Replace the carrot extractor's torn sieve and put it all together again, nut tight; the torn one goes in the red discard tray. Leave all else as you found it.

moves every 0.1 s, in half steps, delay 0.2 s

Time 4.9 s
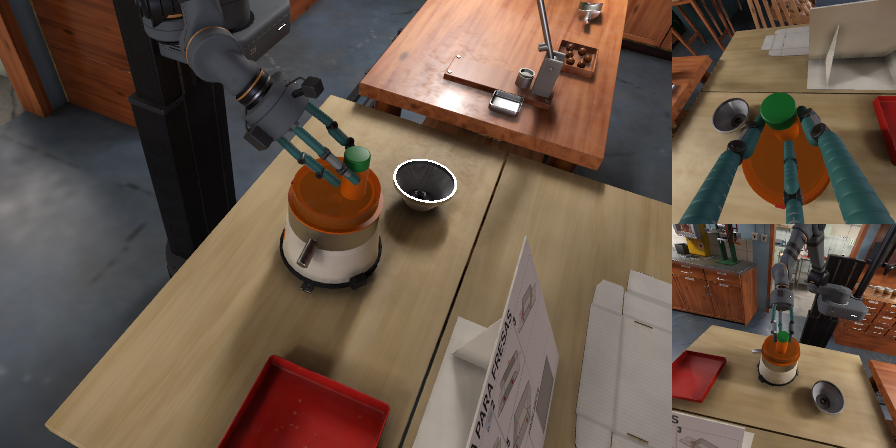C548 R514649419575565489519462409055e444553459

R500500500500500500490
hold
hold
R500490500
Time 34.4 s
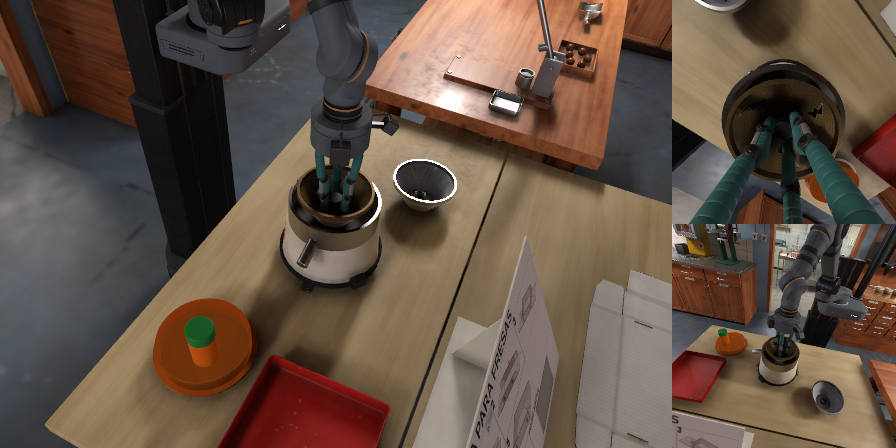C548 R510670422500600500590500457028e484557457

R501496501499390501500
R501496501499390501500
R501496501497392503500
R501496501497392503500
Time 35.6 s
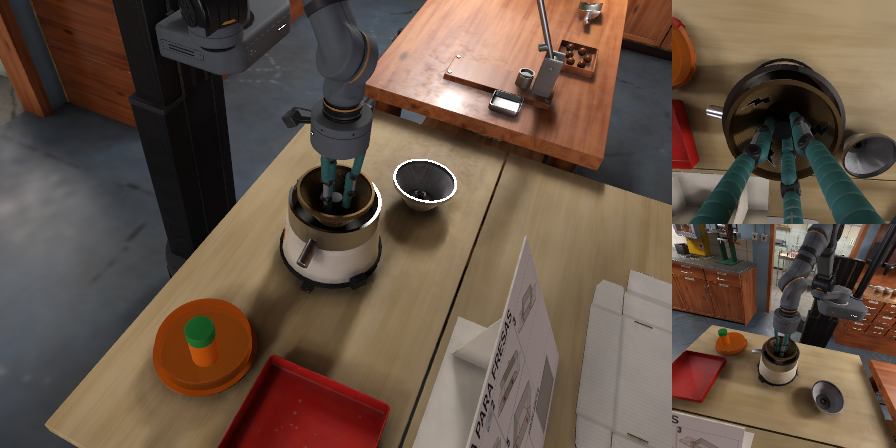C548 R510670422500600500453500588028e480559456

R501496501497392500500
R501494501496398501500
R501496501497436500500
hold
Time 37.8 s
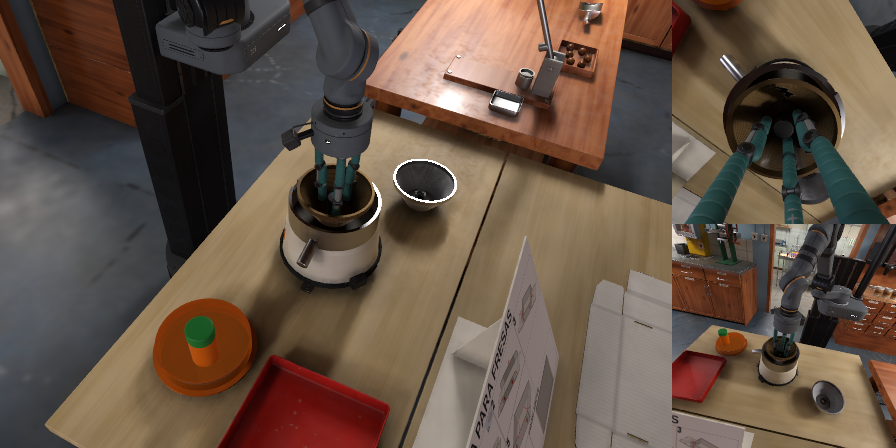C548 R510670422500600499415501553039e479559456

R500500500501608499500
R500500500501608499500
R500500500500608500500
R499500499500608500500
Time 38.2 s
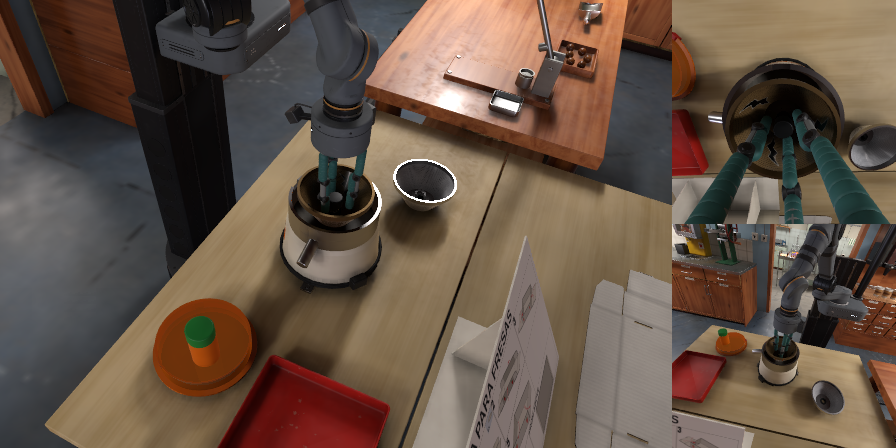C548 R510670422501600500482500598039e481558456

R500502500501608499500
R500502500501608499500
R500500500500608500500
R500500500500608500500e501498501
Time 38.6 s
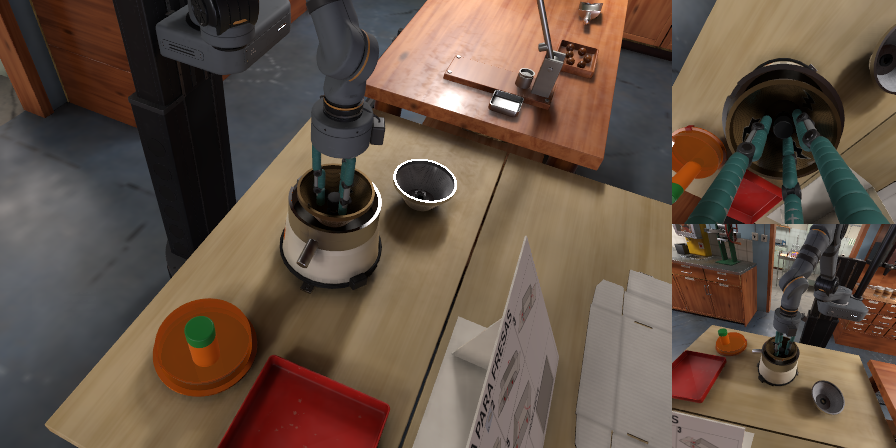C548 R510670422500600500561500580039e483557457

R500500500501608499500
R499500499500608497500
R500500500500608500500
R501500501500608500500
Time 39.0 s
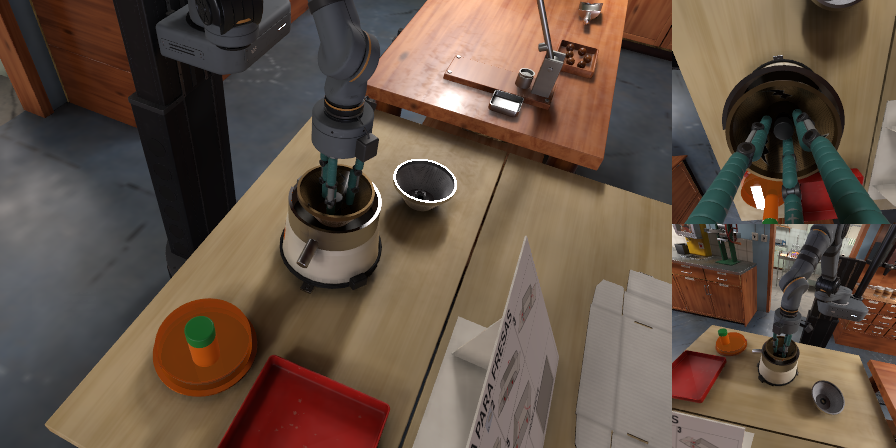C548 R510670422500600500600500509039e484557457

R500500500500608500500
R499500499501606499500
R500500500500606497500
R500502500500608500500
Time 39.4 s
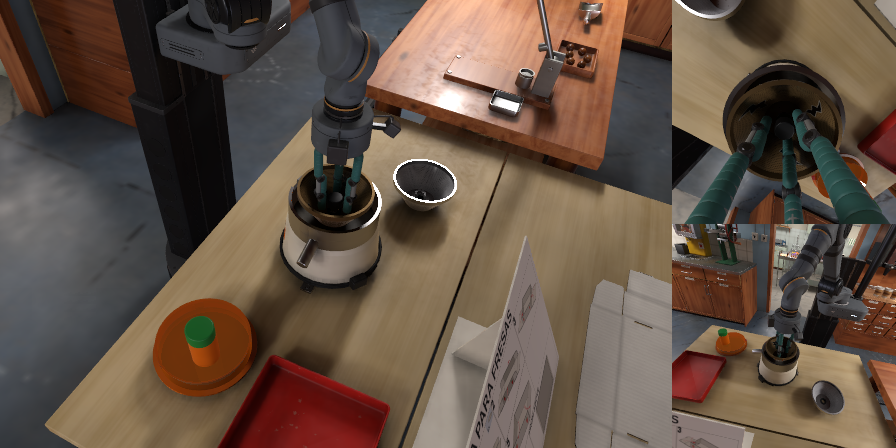C548 R510670422500600500574500433039e486556458

R501500501500608500500
R500500500500608500500
R500500500500608500500
R500500500500598500461
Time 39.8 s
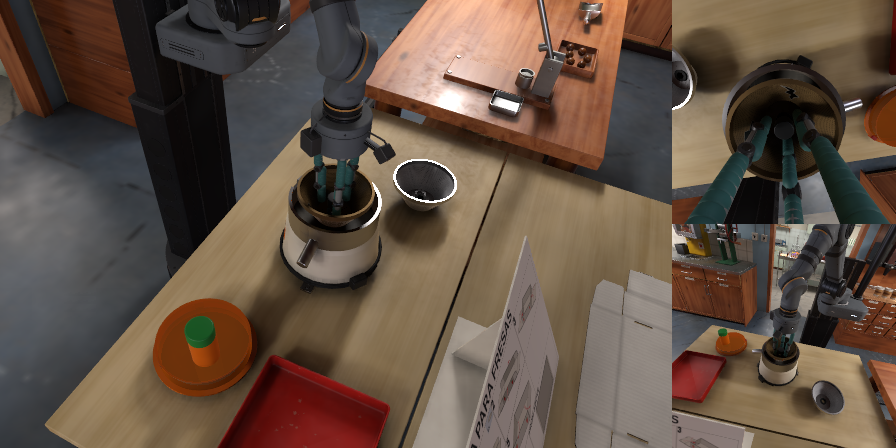C548 R510670422500600500501500400039e488556459

R500500500500556500500
R500500500500502500500
R500500500500448500500
R500500500499410501500
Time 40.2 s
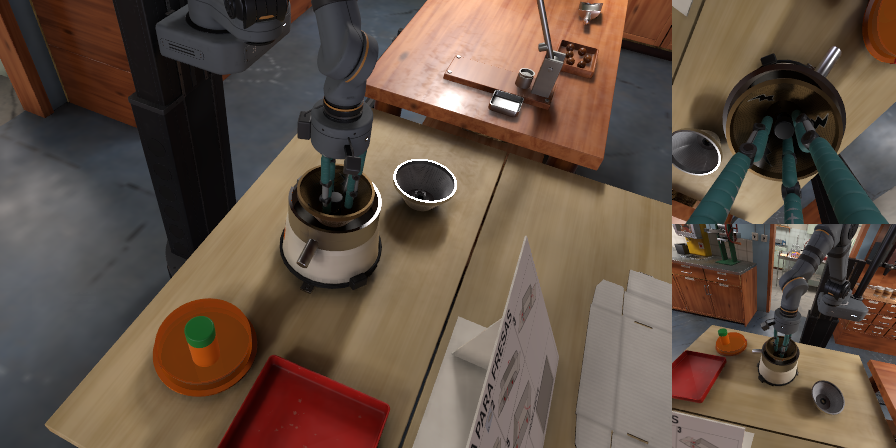C548 R510670422500600500440500420033e489556460

R500500500499396501500
R500500500499394501500
R500498500499394501500e485500493
R500498500500394503500
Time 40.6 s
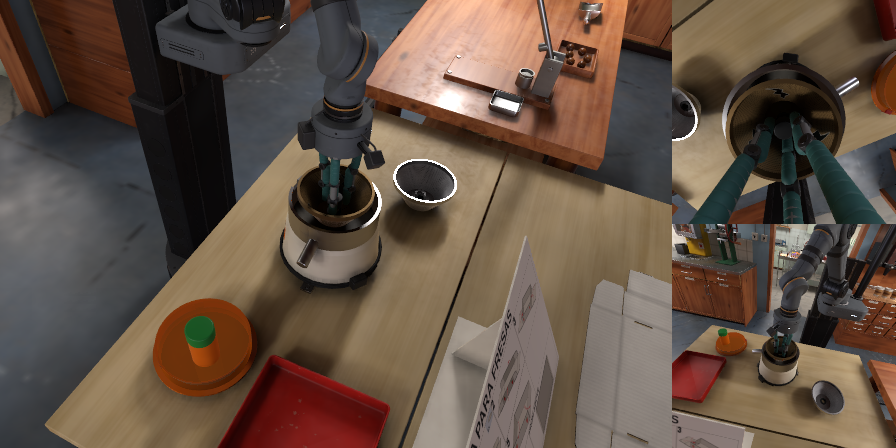C548 R510670422500600500492500400028e488556460

R500498500500394503500
R500496500499394501500
R500496500499394501500
R500496500499394501500
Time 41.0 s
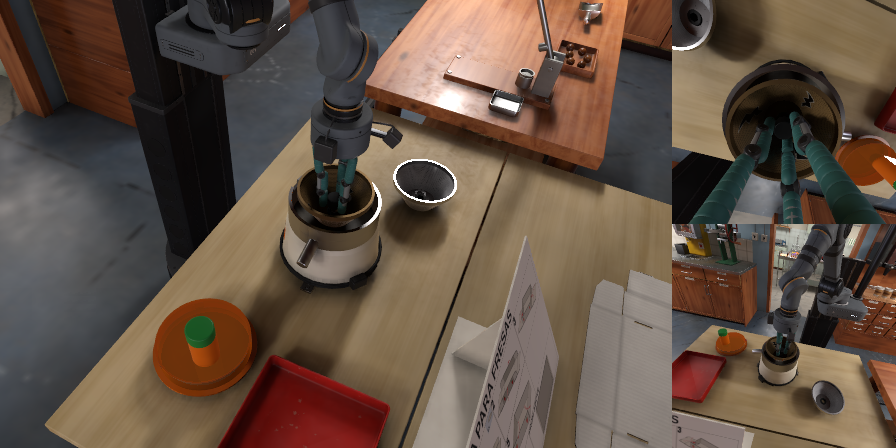C548 R510670422500600500567500425028e486556458

R500496500499394501500
R500496500499394501500
R500496500497394503500
R501496501497394503500
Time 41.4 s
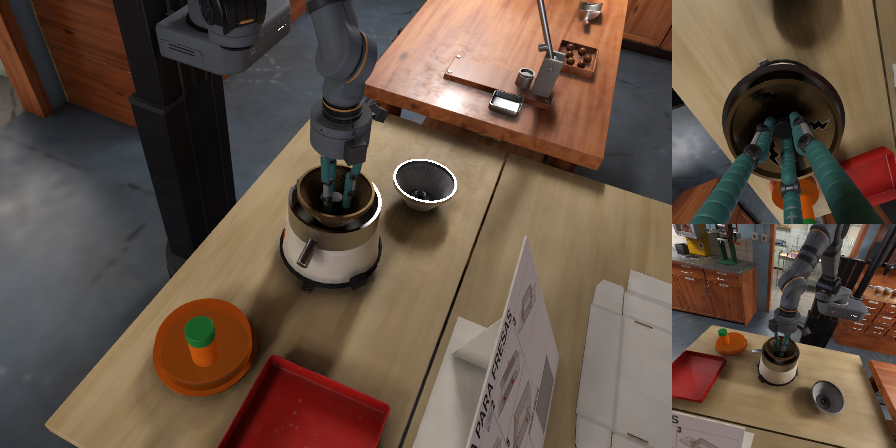C548 R510670422501600500600499497028e484557457

R501496501497394503500
R500496500499394501500
R500496500497392500500
R500496500497392500500
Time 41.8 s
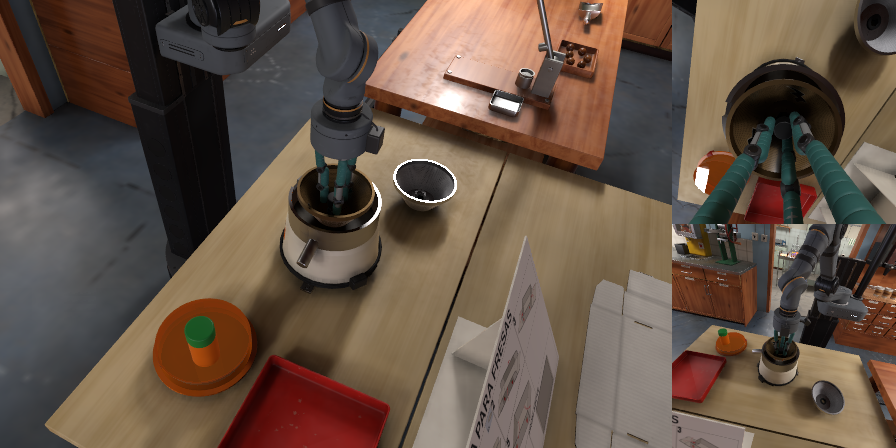C548 R510670422500600501571499570028e482557457

R501496501496394501500
R501496501496394501500
R501494501497394500500
R501494501499394501500
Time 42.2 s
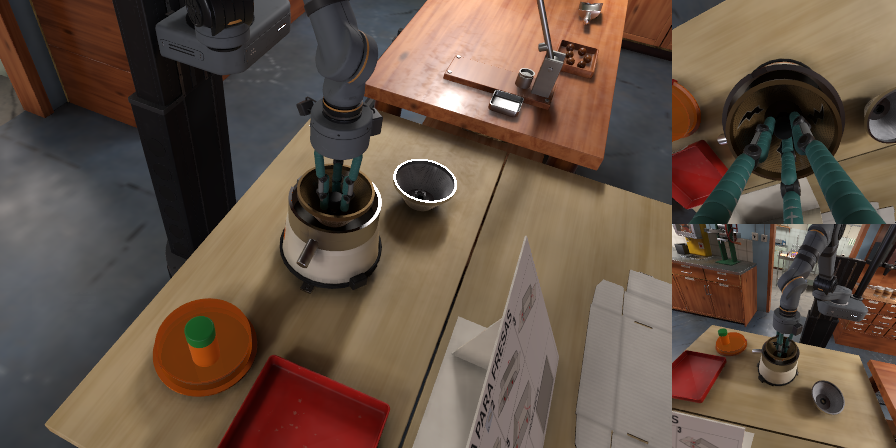C548 R510670422500600501497499600028e481558456

R501496501499394501500
R500500500499402501500
R500502500500440500500
R501500499500478500500
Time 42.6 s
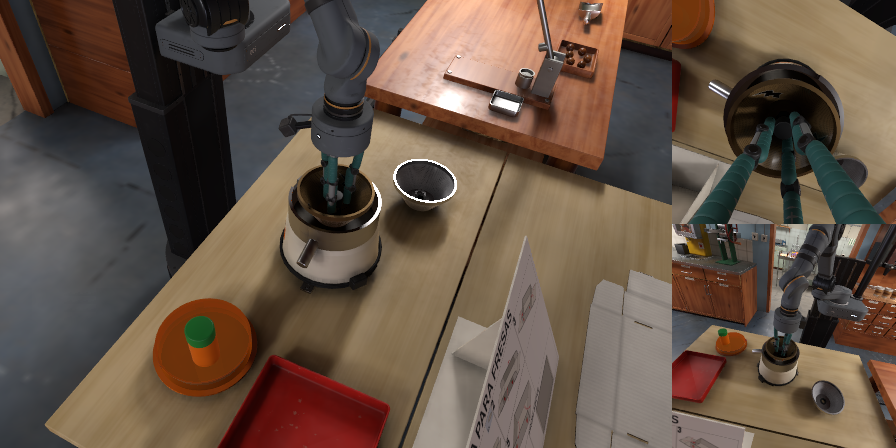C548 R510669422500600500426500567028e480558456

hold
hold
R500486500
R497466500500504500500
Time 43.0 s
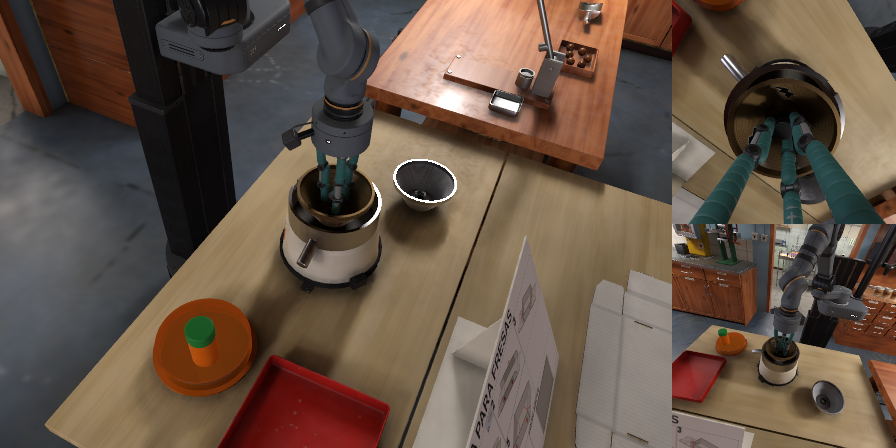C548 R510669422500600500410500544028e480558456

R480442494500516500500
R459426486501530499500
R434430477501548499500
R414448471500564500500
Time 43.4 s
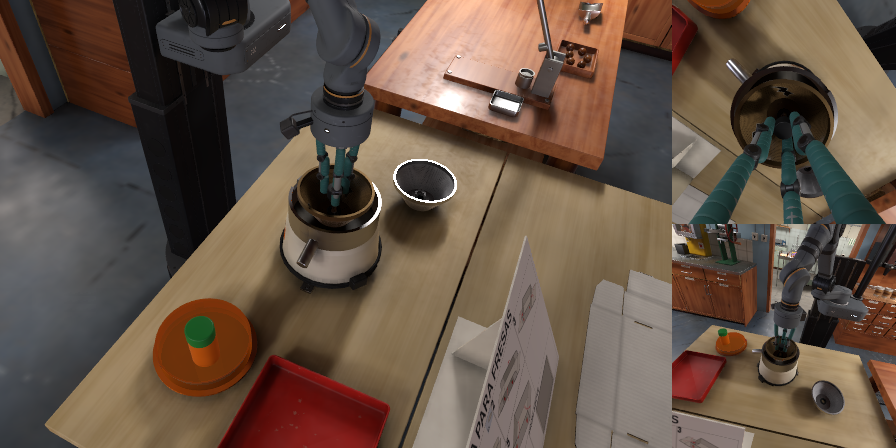C548 R509662421500600499412500548028e477555459

R403480465501570501500
R400510462503570500500
R406540465501570501500e453510471
R416562470500570500500
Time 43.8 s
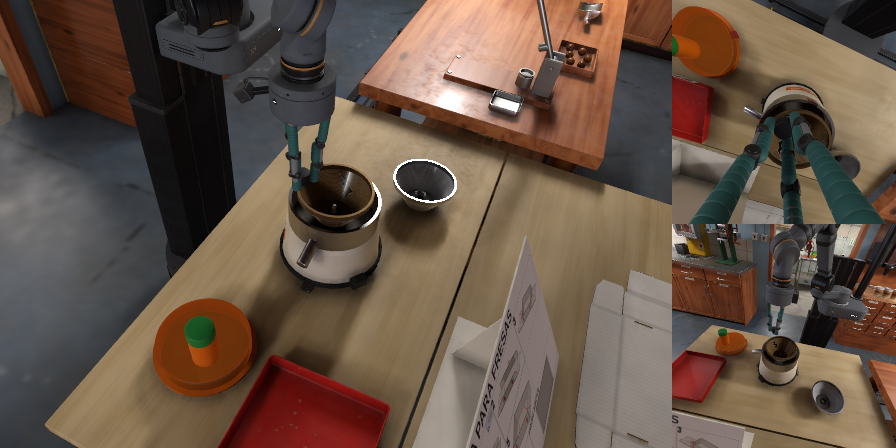C548 R492651415501600499442501581028e464550461

R428578474499568499500
R440588477500570500500
R451596481499570501500
R459600484497570500500
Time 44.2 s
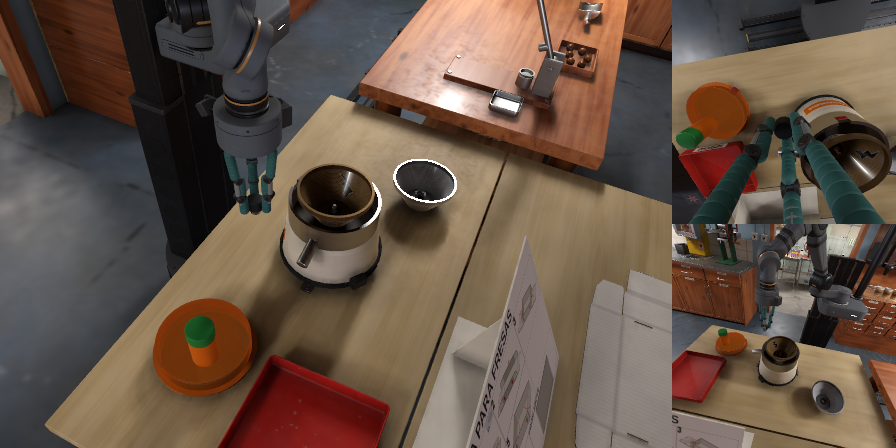C548 R473664408501600500491500600028e456554452

R469604488499570499500
R478602491499566499500
R489590494497548500500
R496574496499530501500
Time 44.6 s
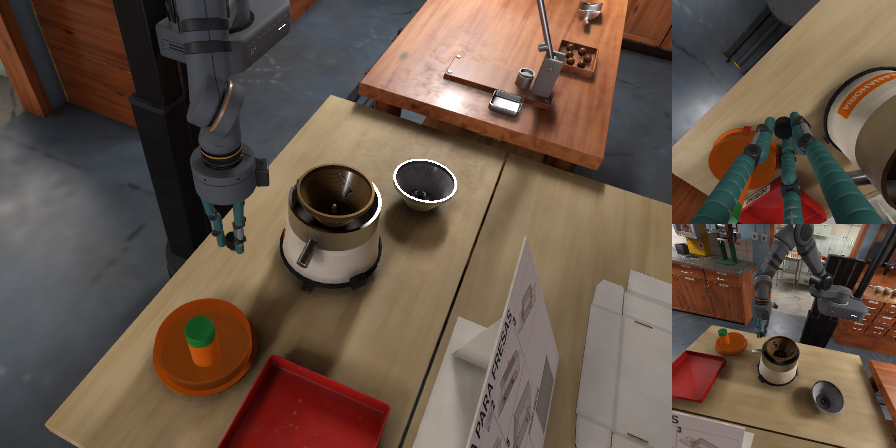C548 R463686405501600501545499590028e454565439

R499550499499516501500
R501526499
R501510501
R501504501
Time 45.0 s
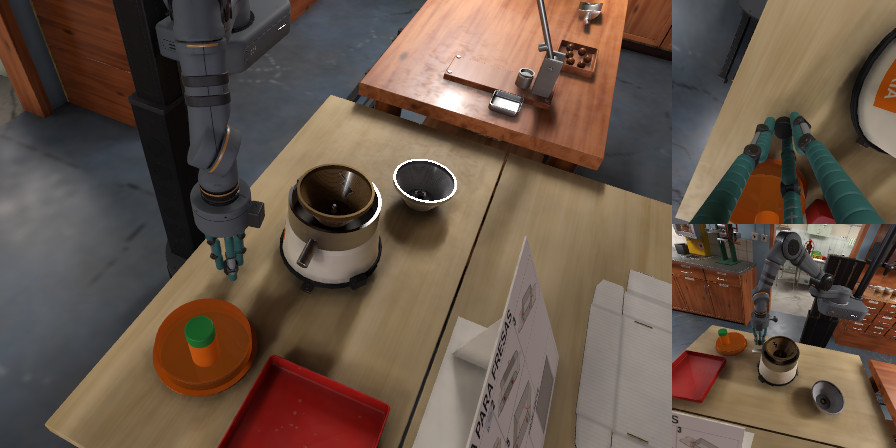C548 R461702404500600500567500574028e456576431

hold
hold
R501504501501500499514
hold
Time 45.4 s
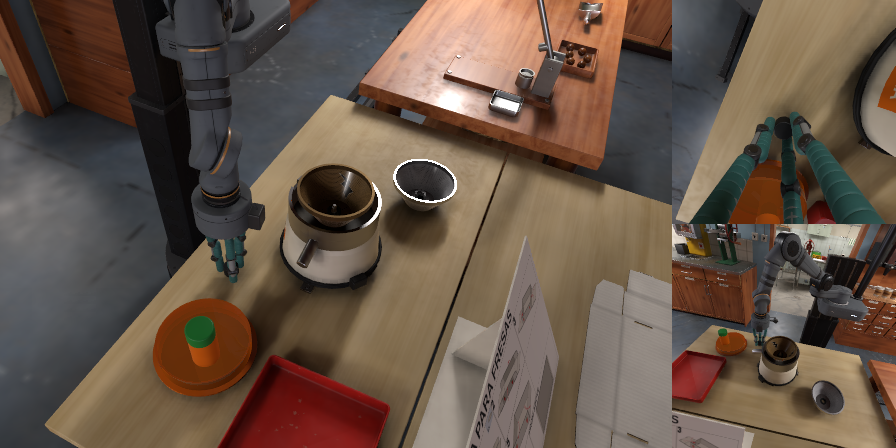C548 R461703404500600500567501574028e456577430

hold
hold
R500496500
hold
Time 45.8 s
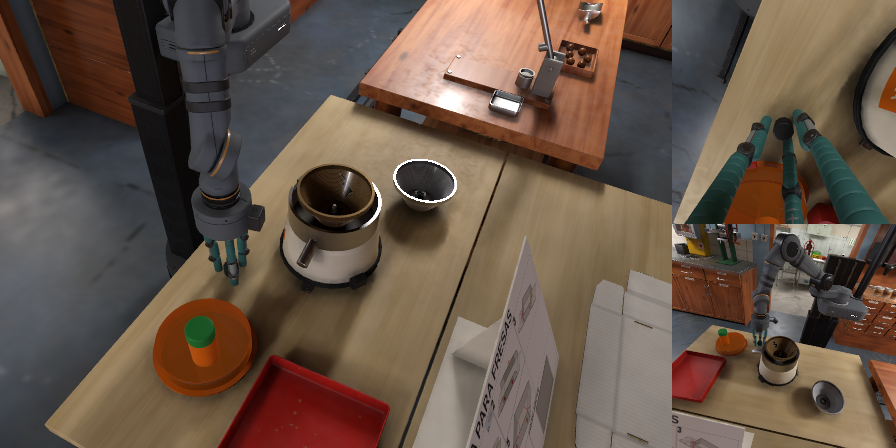C548 R462704404500600500567500574043e456577430

R500500500
hold
hold
hold
R500486500500502500500
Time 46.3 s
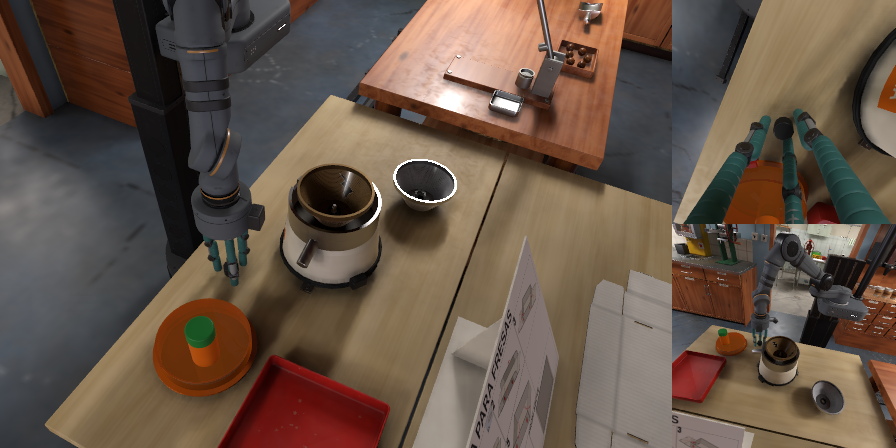C548 R462704404500600500567500574042e456577430

R500470500499508499488
R501450501497530494500
R501434501497552491500
R504426504499568487500
R511424509502576484500
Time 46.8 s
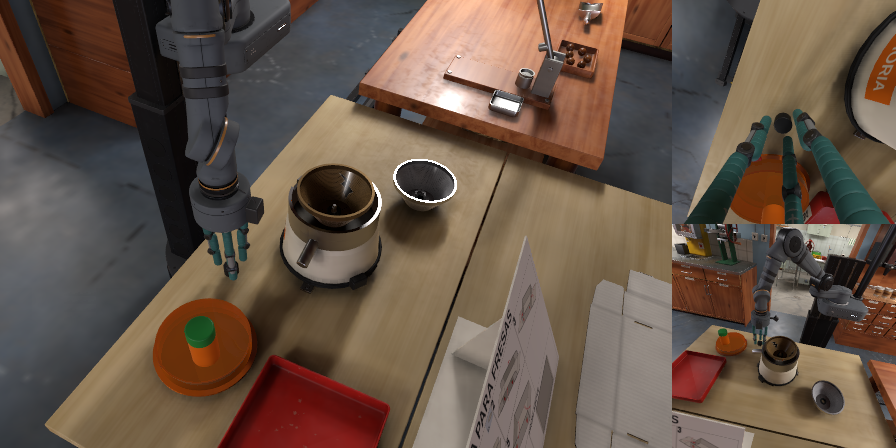C548 R462697404502600499575499567038e454572433

R517426515503580483500
R521428519505580482500
R529432525506580480500
R535438530509580480500
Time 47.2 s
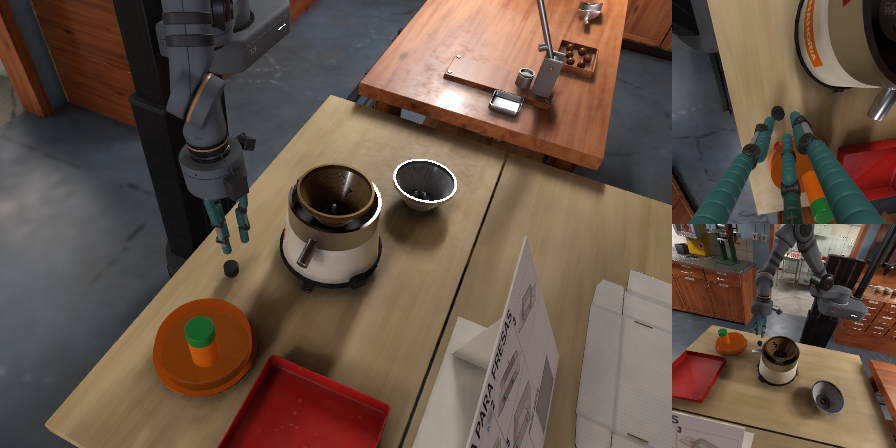C548 R464680406511599495598490516030e451559444

R540444536512578480500
R543448539513578479500
R549456542515578478500
R551462545515578478500
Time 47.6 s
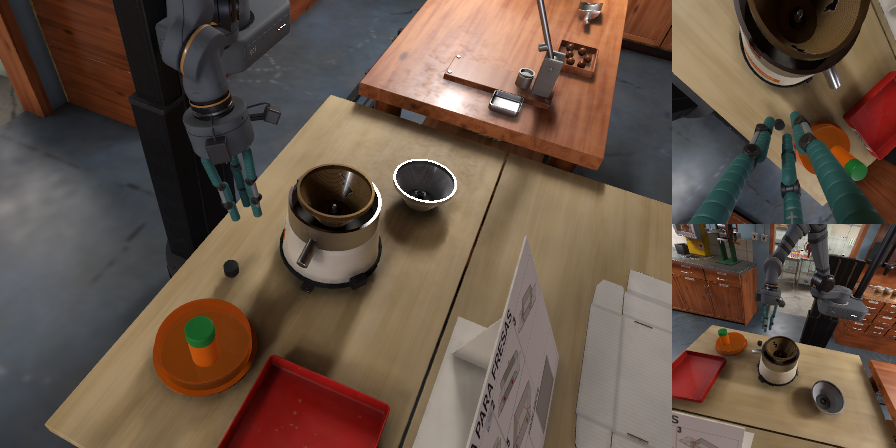C548 R471666412521597490587477456030e451549457

R554470548517576478500
R557476548519572476500e512486553
R554488542516560479500
R546498534515544483500
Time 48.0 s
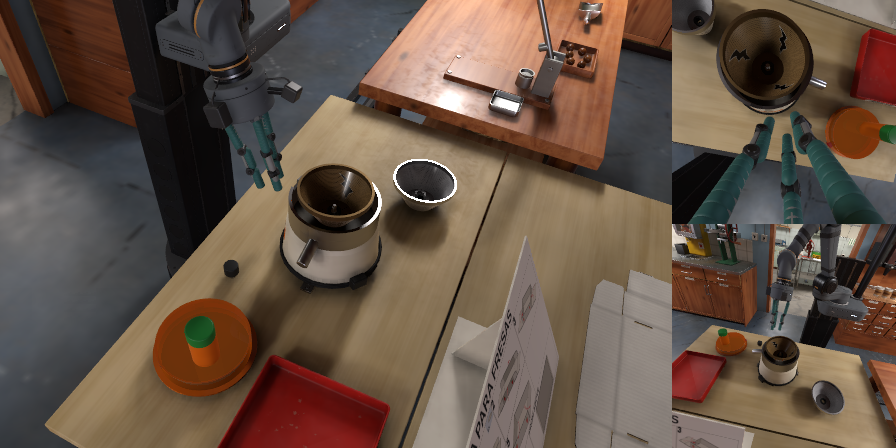C548 R482657422530594486542474413030e455543472

R534508518510524490500
R518516505504508496500
R506512500
R500504500
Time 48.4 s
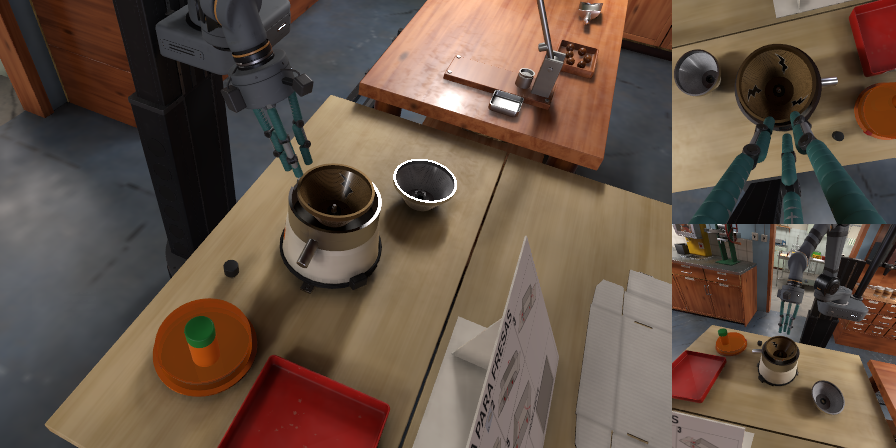C548 R493656430535592483506480402030e458542478

hold
R500500500
hold
hold
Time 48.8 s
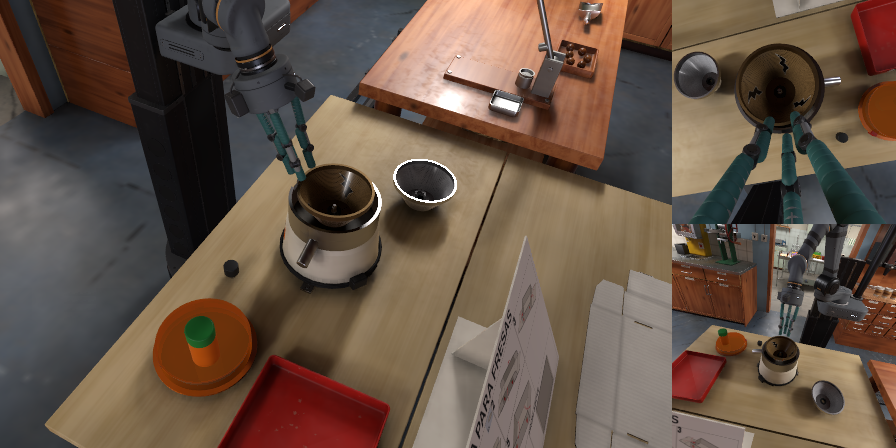C548 R493658430536592484506481402030e459543476

R504508499
R510518496
R514526495
R513528493499500501500
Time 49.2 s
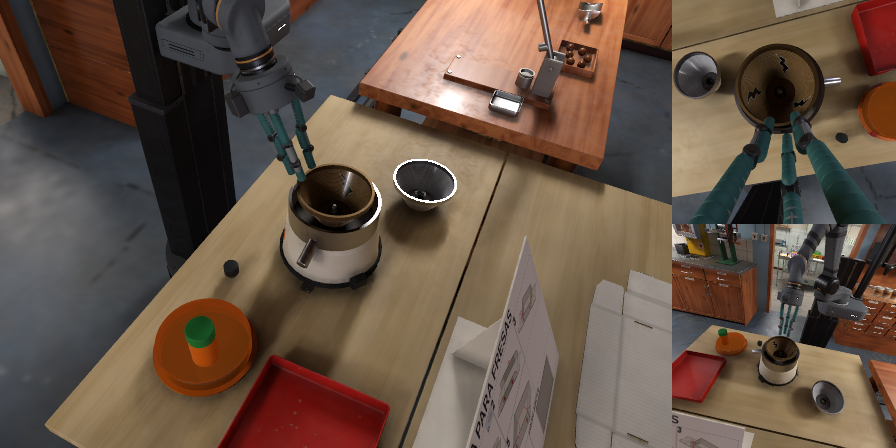C548 R494659429536592484506480402030e459543475

R510524496
R504516499500500500493
R500508500
R497502500
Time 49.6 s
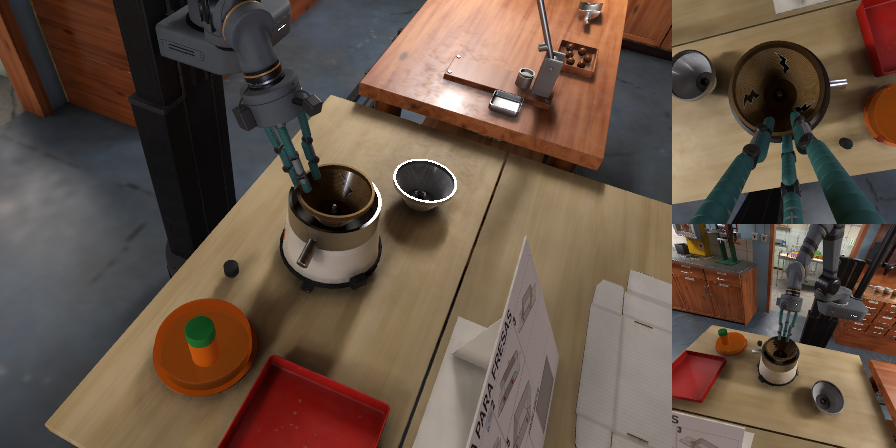C548 R496664428535592484506480402030e462545469

hold
hold
hold
R500500500500502500477
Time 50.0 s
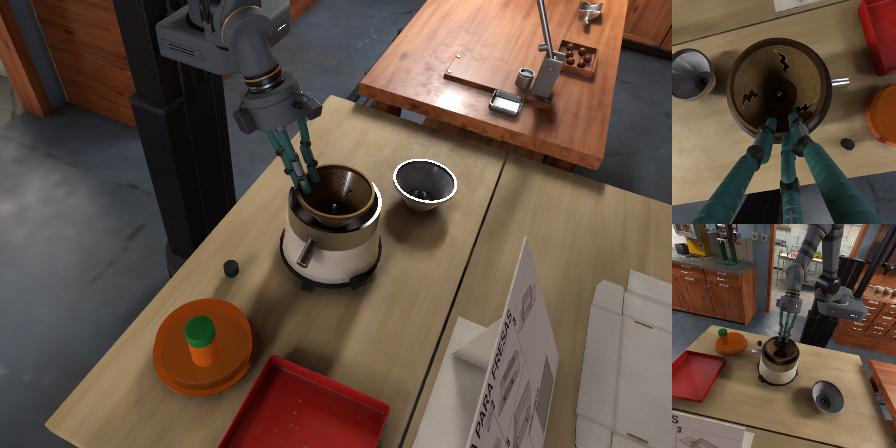C548 R496665428536592484506480402023e463546468

hold
hold
hold
hold
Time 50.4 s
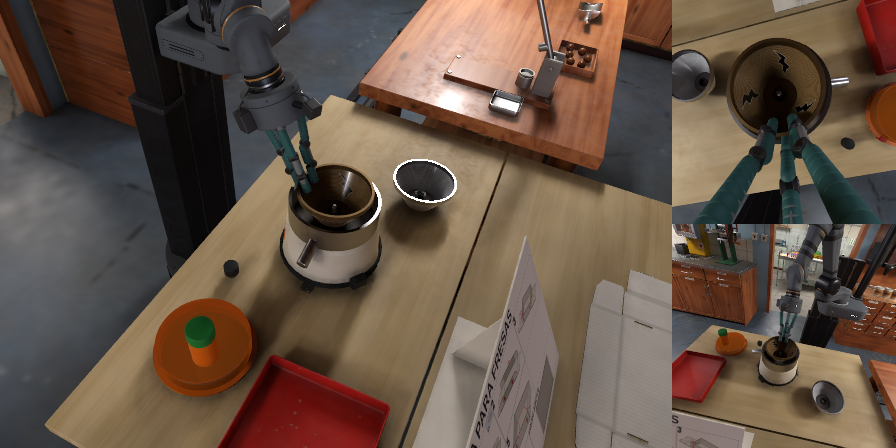C548 R496665428535592483505480402018e463546468

R500500500
hold
hold
hold
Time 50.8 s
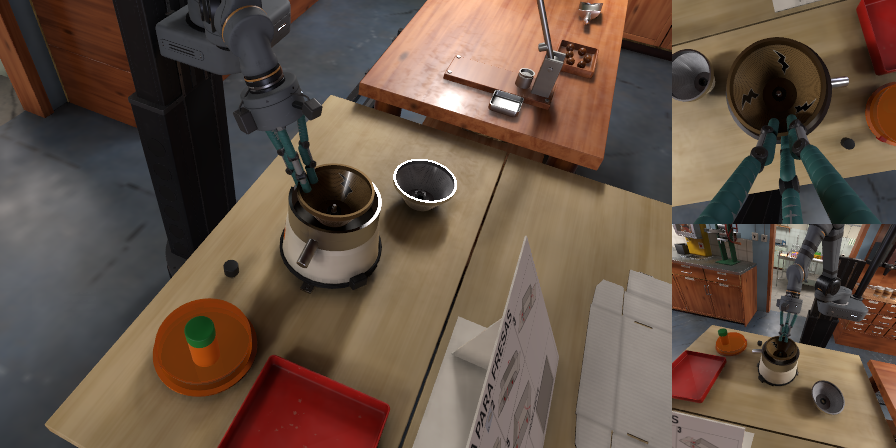C548 R496666428535592483505480402016e463546468

hold
R500492500
R500482500
R500470500
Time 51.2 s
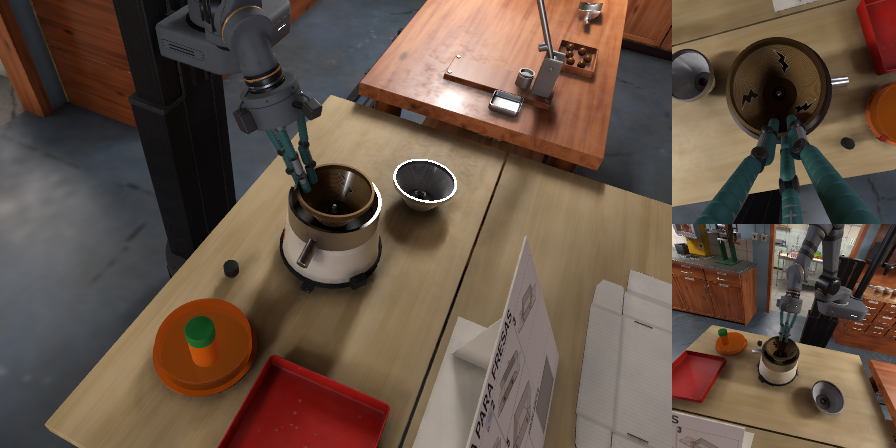C548 R496666428535592484505481402016e463546468

R500460497
R500452486
R501450472499504499500
R497454445500510500500
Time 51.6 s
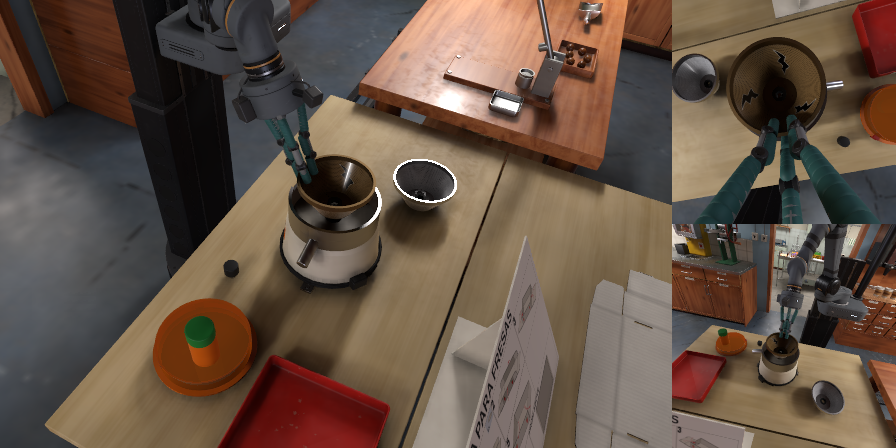C548 R496658428535592484505481402016e461544473

R493460418501518501500
R494474401501522501500
R494488395499524501500
R494502395497524500500
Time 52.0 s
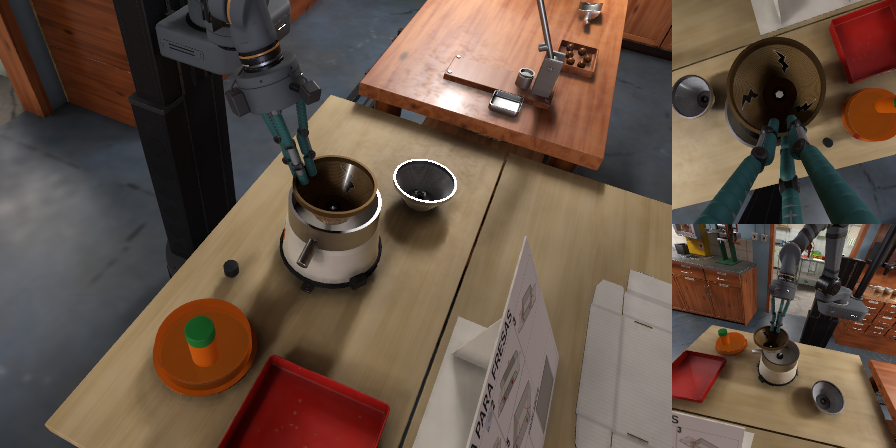C548 R495649414532593482496482402016e461543474

R495514397497524500500
R495526397496524498500
R497536398496524498500
R495542402496524498500
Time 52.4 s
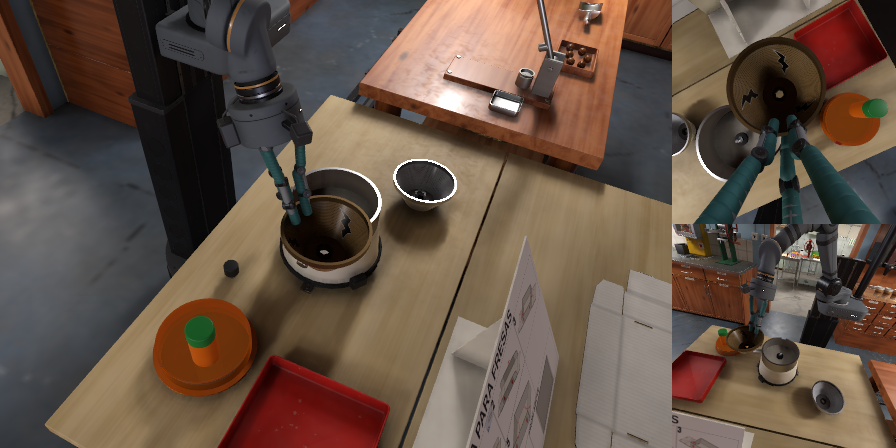C548 R494651391527594477478483404016e464550459

R495548408496524498500
R496556412496524498500
R498562414496524498500
R498568419493524498500
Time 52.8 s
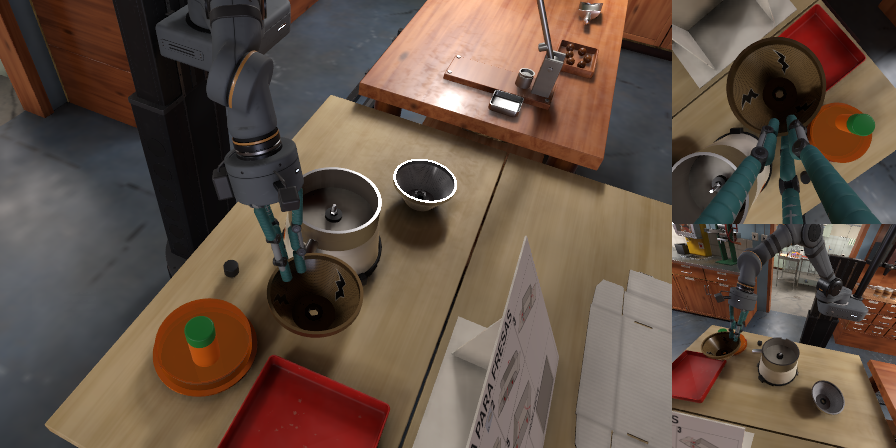C548 R492661370522593472461483410016e467562444

R497574425493522498500
R499578432494520497500
R500580439494520497500
R501574455494512497500
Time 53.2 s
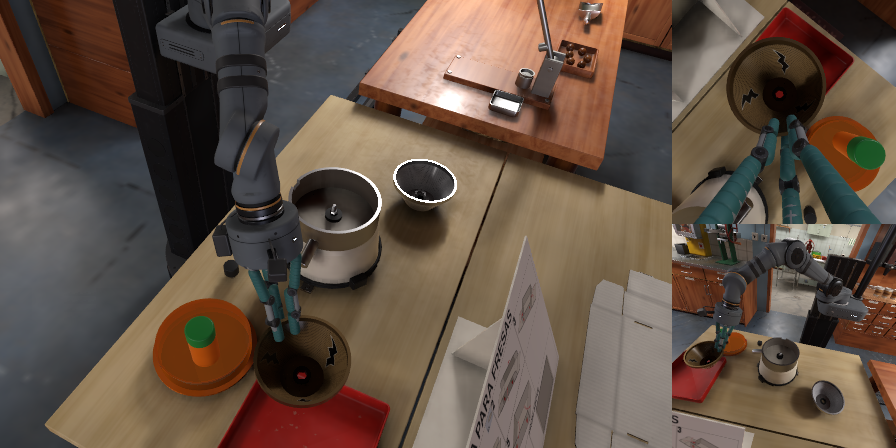C548 R491677353517593467446481418016e470580431

R502562473496504498500
R502540487
R502522496
R501508499
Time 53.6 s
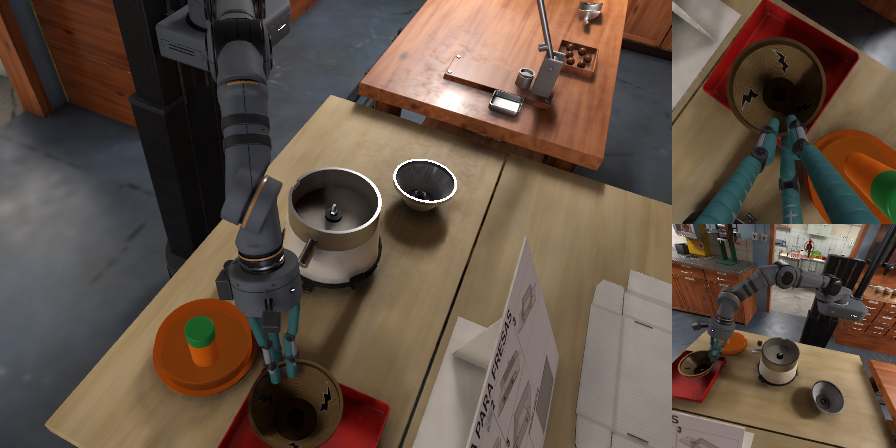C548 R491692345515592465439481423016e470599425

R501502501
hold
hold
hold
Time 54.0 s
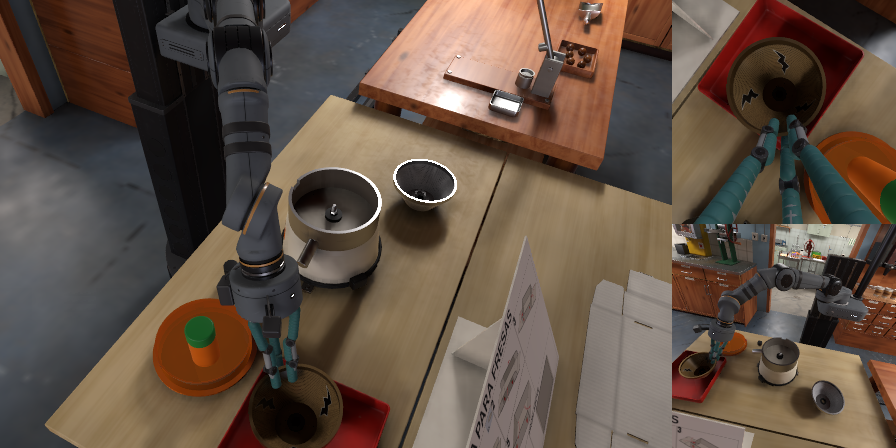C548 R491694345515592464439480423016e470602424

R500502500
R500504500
R499506499
R500510500
R500500500
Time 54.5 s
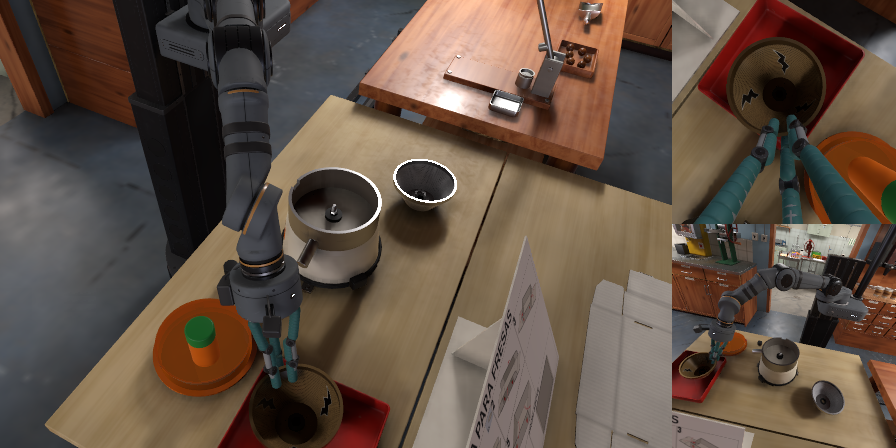C548 R491695345516592464439480423016e470602424

hold
hold
hold
hold
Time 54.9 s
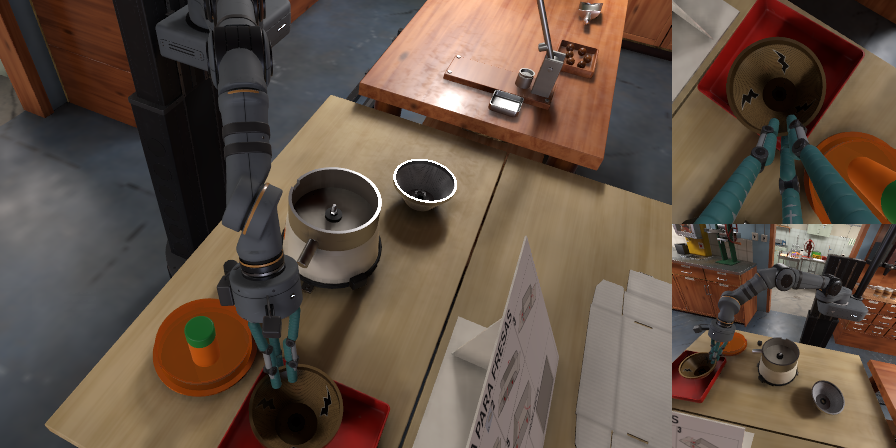C548 R491695345515592464439480423016e470602424

hold
R502500496500502500514
R503498494
hold
hold
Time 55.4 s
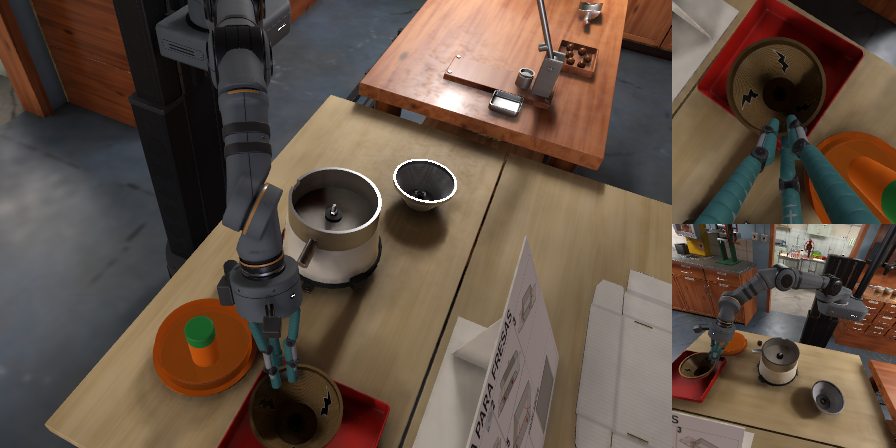C548 R491695345515592464439480424016e471602424

hold
hold
hold
hold
